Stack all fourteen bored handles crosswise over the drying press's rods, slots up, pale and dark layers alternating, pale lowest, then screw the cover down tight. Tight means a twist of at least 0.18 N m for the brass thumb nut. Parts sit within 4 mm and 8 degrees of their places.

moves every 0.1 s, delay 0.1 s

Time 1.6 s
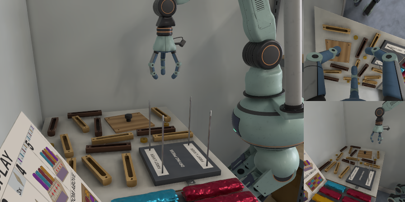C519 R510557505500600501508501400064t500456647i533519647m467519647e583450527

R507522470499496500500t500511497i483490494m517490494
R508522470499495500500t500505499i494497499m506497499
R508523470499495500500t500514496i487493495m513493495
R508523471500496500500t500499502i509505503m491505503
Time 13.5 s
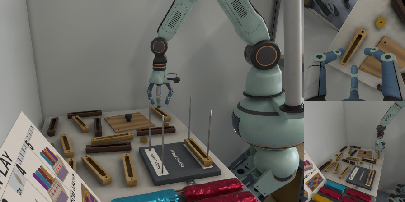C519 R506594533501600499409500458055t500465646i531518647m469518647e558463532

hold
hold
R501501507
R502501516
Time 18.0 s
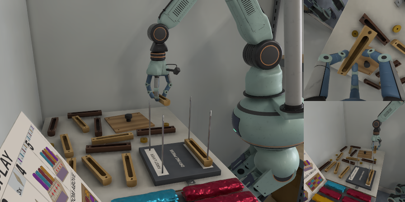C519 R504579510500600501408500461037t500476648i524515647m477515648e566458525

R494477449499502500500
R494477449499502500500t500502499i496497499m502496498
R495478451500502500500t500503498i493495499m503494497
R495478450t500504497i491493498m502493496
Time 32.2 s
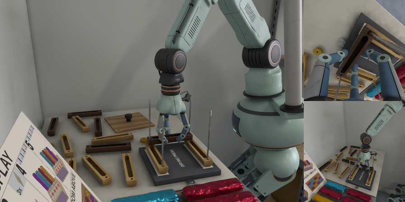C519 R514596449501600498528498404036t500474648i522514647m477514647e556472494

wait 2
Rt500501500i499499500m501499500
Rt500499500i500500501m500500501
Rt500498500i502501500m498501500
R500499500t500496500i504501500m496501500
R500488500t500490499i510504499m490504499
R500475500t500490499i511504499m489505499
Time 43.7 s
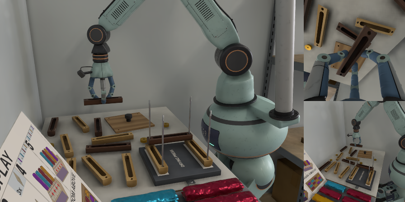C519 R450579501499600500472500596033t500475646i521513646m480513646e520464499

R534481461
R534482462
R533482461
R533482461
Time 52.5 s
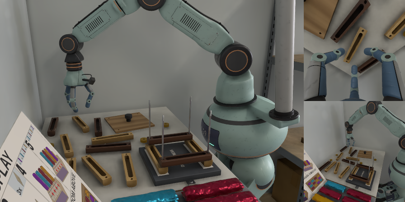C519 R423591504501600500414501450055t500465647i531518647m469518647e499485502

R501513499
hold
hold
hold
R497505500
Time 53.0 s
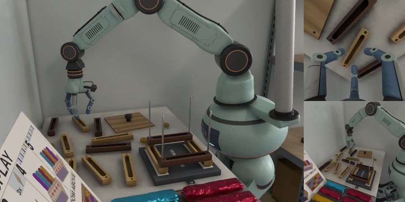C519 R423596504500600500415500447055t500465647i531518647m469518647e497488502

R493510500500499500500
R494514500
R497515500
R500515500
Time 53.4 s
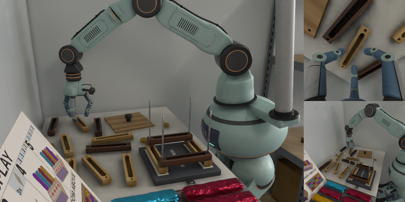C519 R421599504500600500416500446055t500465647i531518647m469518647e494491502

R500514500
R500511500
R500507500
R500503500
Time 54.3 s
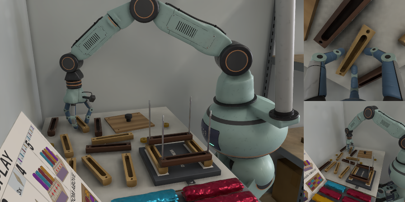C519 R420606504500600500416500446055t500465647i531518647m469518647e492495502

hold
Rt500507499i495497500m505497500
Rt500509498i495495499m506495499
Rt500512496i494492498m506493498
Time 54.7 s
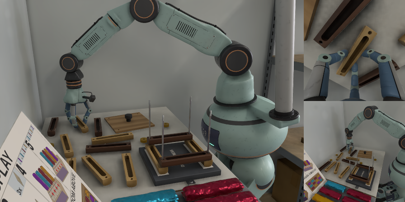C519 R420606504500600500416500446037t500474648i523515647m477515647e492495502

Rt500514495i493490497m507491497
Rt500515493i493488496m506489496
Rt500517491i494487495m505488495
Rt500518490i495486495m504488495
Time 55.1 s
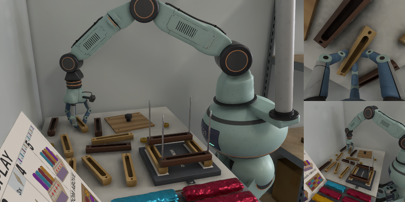C519 R420606504500600500416500446034t500475648i521514647m479514647e492495502

hold
hold
R500486500
R501471499
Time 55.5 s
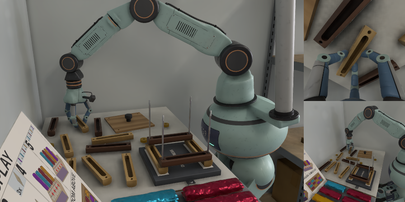C519 R420606504500600500416500446033t500475646i521513647m479513646e492495502

R505458496500501500500
R509454490500503500500
R517455481500504500500
R525463474500503499500
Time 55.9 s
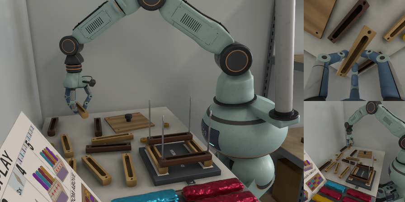C519 R423588501499600500414499449033t500475646i521513647m479513646e499485501

R531471468500503499500
R534479465500504499500
R535484463500504500500
R536486462500503500500
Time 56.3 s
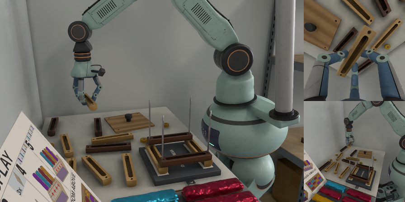C519 R437576487499600500411499453033t500475646i521513647m479513646e511471495

R537487461500503499500
R537487462500504499500
R536487462500504499500
R536487461500503499500
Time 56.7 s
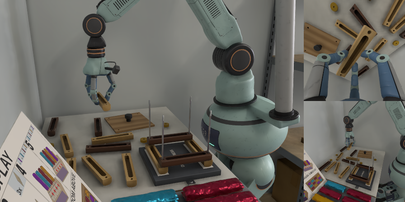C519 R454570471499600500409499458033t500475646i521513647m479513646e524462490

R537487461500503499500
R536487462499504499500
R536487463499504500500
R536487463500503500500
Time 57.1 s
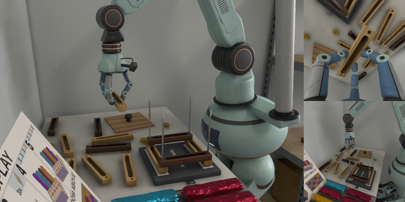C519 R470565454500600500407500463033t500475646i521513647m479513646e535456487

R536487462500503499500
R535487462499504499500
R535487462499504499500
R533488465500503499500
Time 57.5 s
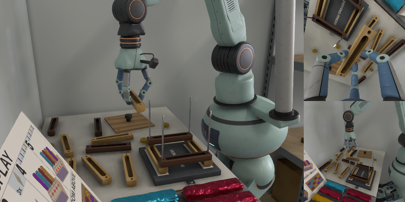C519 R484560440499600500405499468033t500475646i521513647m479513646e543453486

R526490472500502499500
R517494481499502500500
R508497491
R503499497
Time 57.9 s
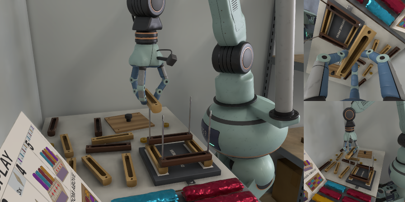C519 R496555428499600500404499472033t500475646i521513647m479513646e547452485

R500500500500500499500
hold
hold
R505502502498500502500
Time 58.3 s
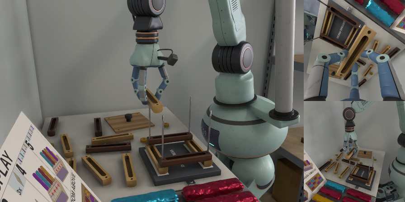C519 R497555427500600500404500472033t500475646i521513647m479513646e547452485

R510503503497500504500
R511503504497500505500
R508503503498500504500
R504503501
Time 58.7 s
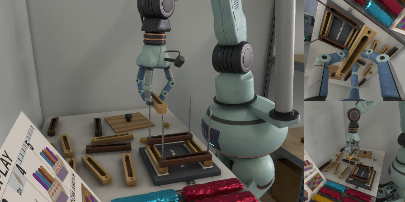C519 R500556428495600497404494472033t500475646i521513647m479513646e551450488

R501504500
R500505500
R500505500
R500506500
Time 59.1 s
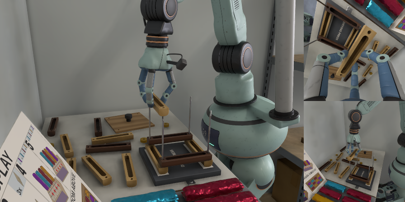C519 R501558429494600496404493472033t500475646i521513647m479513646e551450488

R500509500
R500515500
R500521501
R500531501
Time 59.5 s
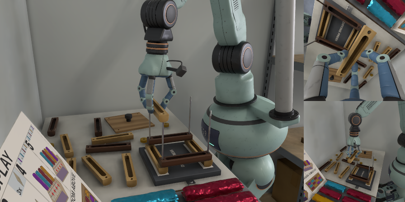C519 R501564429494600496404493472033t500475646i521513647m479513646e550451487

R500539500
R501543500
R500542500
R501536501
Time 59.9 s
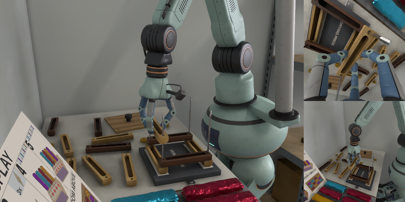C519 R501578429494600496404493472033t500475646i521513647m479513646e543455479

R500526501
R500516501
R500508500
hold
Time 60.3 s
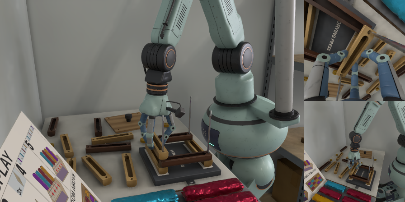C519 R501591429494600496404493472033t500475646i521513647m479513646e537459473

hold
Rt500503500i501499500m499499500
Rt500501500i500499500m500499500
Rt500499500i501500500m499500500
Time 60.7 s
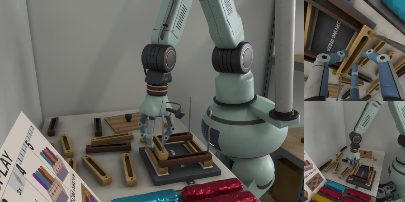C519 R501591429494600496404493472034t500474646i521513647m479514646e537459473

R500498500t500498499i502501500m497501500
R500486500t500496499i505502500m495502500
R500472500t500491500i511505500m490504500
R498457501t500492500
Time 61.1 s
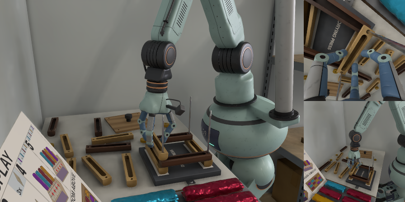C519 R501587429494600496404493472041t500470646i524515647m476515646e538458474

R493451503500499499500t500495500i506502499m495502500
R478458507500498499500t500499500i501500500
R463472513501498499500
R453491517501498499500
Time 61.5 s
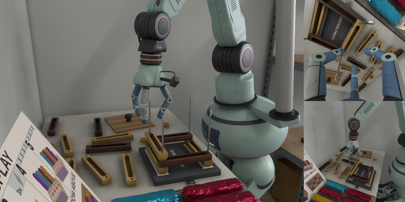C519 R494568431494600495405493470055t500464646i531518646m470518646e545453483

R449507518501497499500
R449516518501497499500
R450520518501498499500
R451522519501498500500
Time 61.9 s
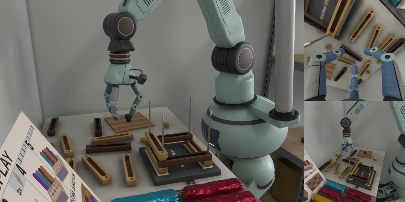C519 R473571439497600497406496466055t500464646i531518647m470518646e535458481

R451522519501498500500
R451522518501497500500
R451522518501497500500
R451523518501498500500
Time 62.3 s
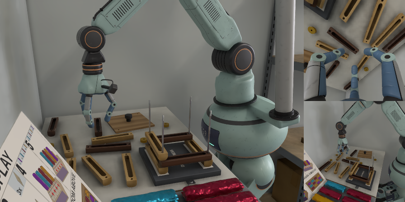C519 R454579445499600498407498463055t500464646i530518647m470518646e519468479

R451522518501498500500
R451522517501498500500
R455521516501498500500
R468520512501498500500
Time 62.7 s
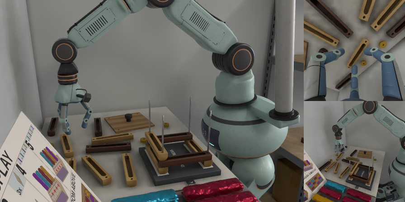C519 R430590454500600499408500460055t500464646i530518647m470518646e504483479

R483516506
R493509502
hold
hold
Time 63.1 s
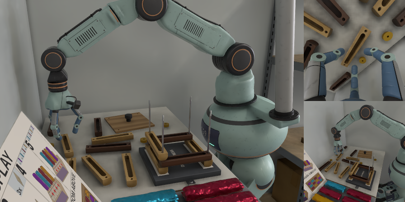C519 R423596456501600500409501458055t500464646i530518647m470518646e496493479

hold
R498505499
R496511498500499500500
R497515498
R499515499
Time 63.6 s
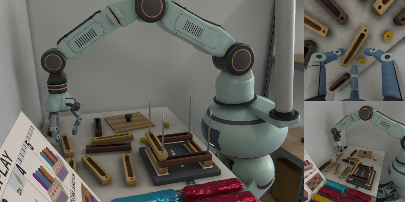C519 R422598456500600500409500458055t500464646i530518647m470518646e495495479

R500515500
R500514501
R500510500
R500506500
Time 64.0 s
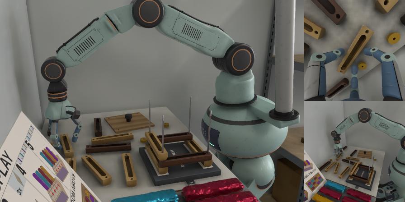C519 R422604456500600500409500458055t500464646i530518647m470518646e494499479

R500503500
hold
hold
Rt500510500i491495500m509494500
Rt500513500
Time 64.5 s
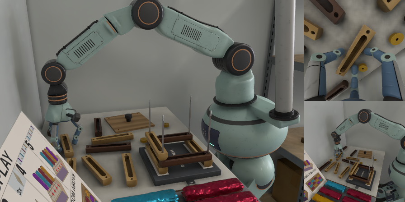C519 R422606456500600500409500458055t500464646i530518647m470518646e493500478

Ri492495500
Rt500507500
Rt500509499i495496499m505496500
Rt500512498i494494498m506495500
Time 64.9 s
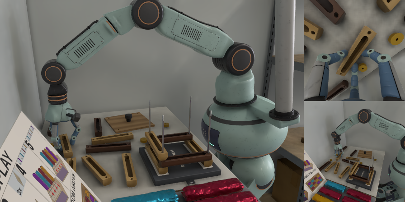C519 R422606456500600500409500458038t500473647i523514647m477514647e493500478

Rt500514496i493492497m507493499
Rt500516494i493490496m507490497
R500501500t500516492i493488495m506488496
Rt500517490i493486495m504487495
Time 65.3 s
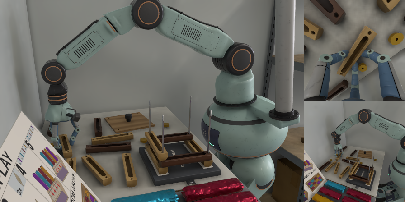C519 R422606456500600500409500458034t500476648i521515647m479515648e493500478

hold
hold
R500486500
R501471500
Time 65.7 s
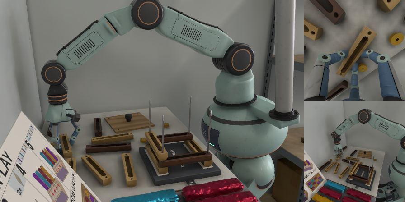C519 R422606456500600500409500458033t500475646i521514647m479513647e493500478

R506459499500501500500
R512452497
R522453495500502500500
R533459494
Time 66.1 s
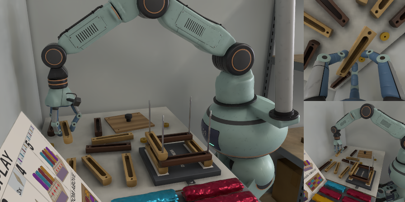C519 R424590455500600500409500459033t500475646i521514647m479513647e499490479

R541467492500502500500
R545473491
R548478491500502499500
R551480490
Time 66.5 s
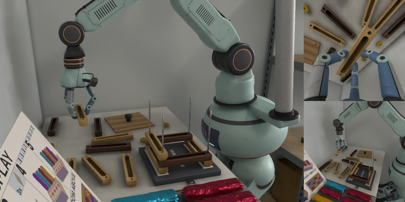C519 R438576453499600500408499461033t500475646i521514647m479513647e513472481

R551481490500502499500
R550482491
R551482490501502499500
R551481490
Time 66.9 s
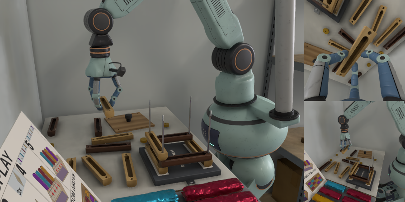C519 R460567449499600500407499463033t500475646i520514647m479513647e530460483

R549481490500502499500
R549482490
R550482490500501499500
R550481490500502499500
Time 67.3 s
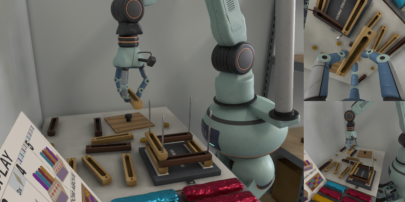C519 R485558445499600500406499466033t500475646i520514647m479513647e546451489

R550481490500502499500
R550482491500502499500
R549483490
R550486490500501499500
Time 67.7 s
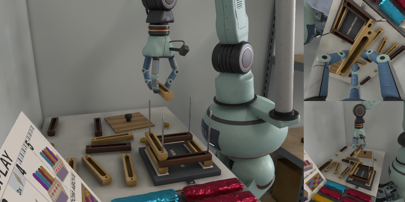C519 R504551442499600500405499468033t500475646i520514647m479513647e560447498

R548499490500502499500
R541513492
R526520494500501499500
R510520497500501499500
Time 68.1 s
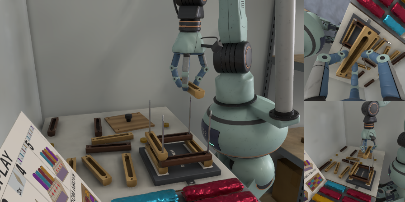C519 R525549438499600500404499471033t500475646i520514647m479513647e564446505

R502513499
R500504500
hold
hold
